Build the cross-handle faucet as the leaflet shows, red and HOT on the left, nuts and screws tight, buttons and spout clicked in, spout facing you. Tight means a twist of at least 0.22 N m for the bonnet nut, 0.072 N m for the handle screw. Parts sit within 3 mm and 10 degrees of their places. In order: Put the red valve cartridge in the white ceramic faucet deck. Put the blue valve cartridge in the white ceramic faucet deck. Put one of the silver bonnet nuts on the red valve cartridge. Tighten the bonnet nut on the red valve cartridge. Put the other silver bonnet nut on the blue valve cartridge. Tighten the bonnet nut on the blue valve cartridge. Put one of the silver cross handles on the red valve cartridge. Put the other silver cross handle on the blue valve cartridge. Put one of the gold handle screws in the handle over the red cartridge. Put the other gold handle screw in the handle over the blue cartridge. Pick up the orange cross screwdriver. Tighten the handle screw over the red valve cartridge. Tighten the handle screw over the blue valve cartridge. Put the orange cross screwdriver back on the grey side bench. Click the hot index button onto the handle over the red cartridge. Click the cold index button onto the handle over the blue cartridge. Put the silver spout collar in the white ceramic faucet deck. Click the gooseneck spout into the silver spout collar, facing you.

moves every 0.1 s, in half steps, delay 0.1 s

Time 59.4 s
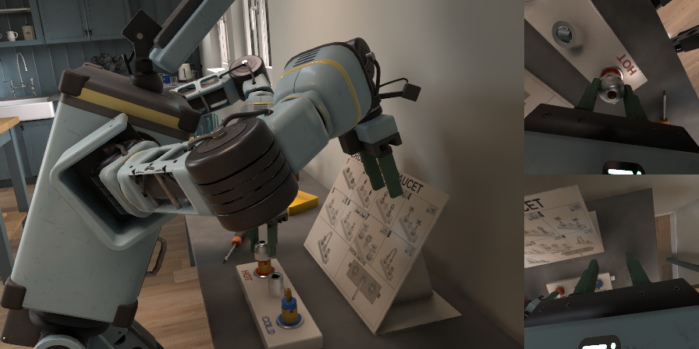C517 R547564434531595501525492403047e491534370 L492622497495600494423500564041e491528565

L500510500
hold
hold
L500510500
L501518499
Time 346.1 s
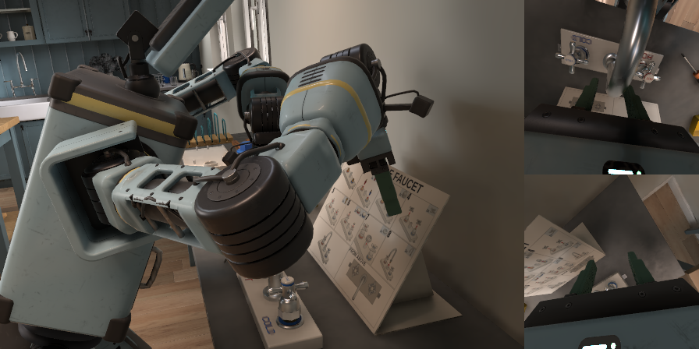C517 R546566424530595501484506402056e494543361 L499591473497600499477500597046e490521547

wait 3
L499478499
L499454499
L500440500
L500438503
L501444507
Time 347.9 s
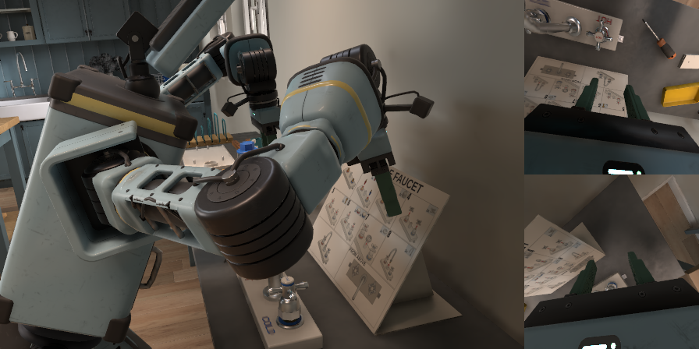C517 R546566424530595501484506402056e494543361 L502570518510599504477498597046e470511591

L508492621505500493500
L507492619503500492500
L505494620505500490500e425526575
L505494620506500492500e422526566
L507494619505498493500e424532559
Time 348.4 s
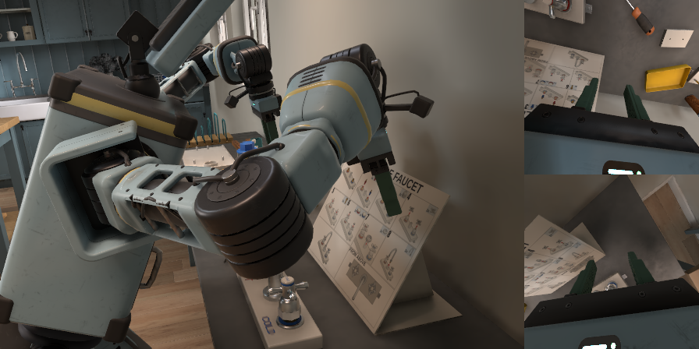C517 R546566424531595501484506402056e494543361 L503568552518598508477496597046e450519614

L507496619505498493500e426538552
L507494619506500492500e428540545
L507494616506500492500e431536537
L507492608505500490500
L505494585505500493500
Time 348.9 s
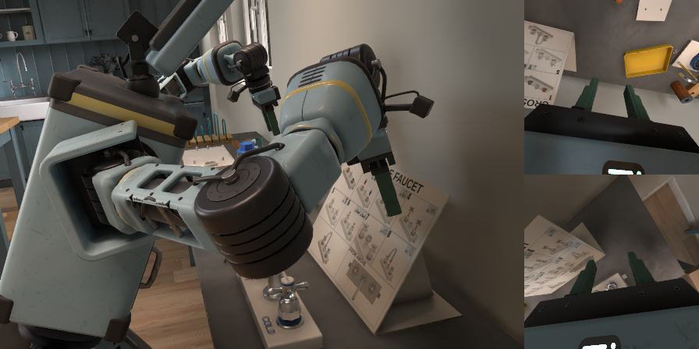C517 R546566424531595501484506402056e494543361 L505567584525596512476495597046e431529625

L504498557
L502500526501500499500
hold
L500498500
hold
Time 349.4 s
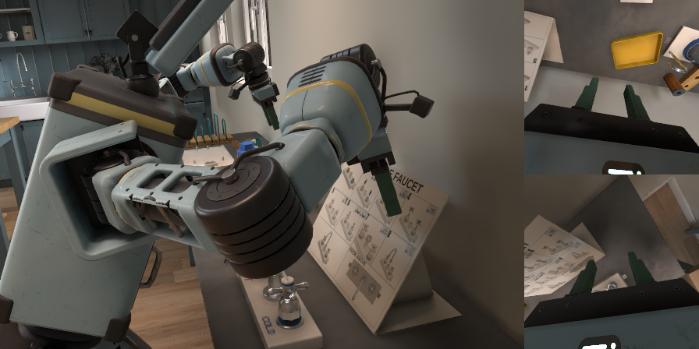C517 R546566424530595501484506402056e494543361 L505566594528595513476494597046e427532627

hold
hold
hold
hold
hold
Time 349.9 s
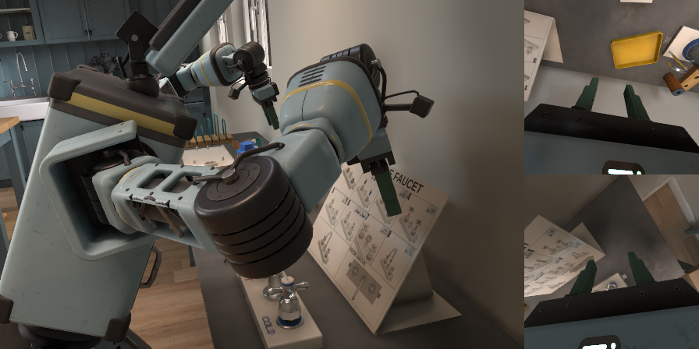C517 R546566424530595501484506402056e494543361 L505566594528595513476494597046e427532627

hold
hold
hold
hold
hold
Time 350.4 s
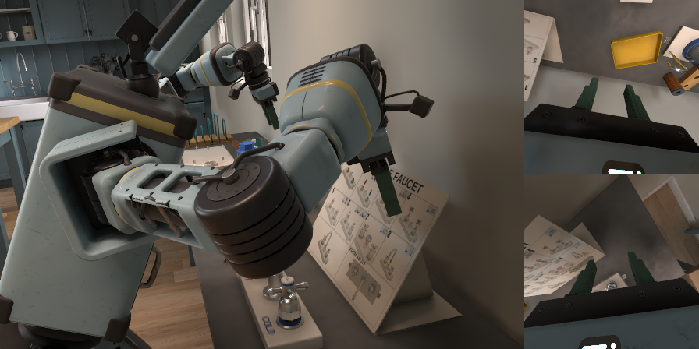C517 R546566424530595501484506402056e494543361 L505566594528595513476494597046e427532627

done
